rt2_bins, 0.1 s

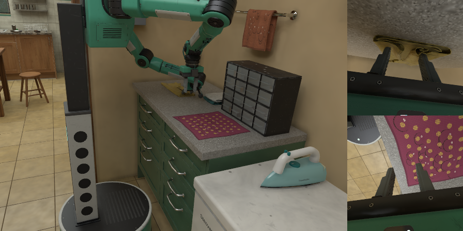R 414 -235 1099, -1 0 -100, 100 -7 0, 40. L 620 205 937, 0 77 -64, -100 0 0, 54. Base. Camera -186 -1394 1485, 38 85 -38, 92 -39 5

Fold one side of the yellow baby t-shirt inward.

0 128 128 128 128 128 128 162 128 128 128 128 128 128 130 128 128 128
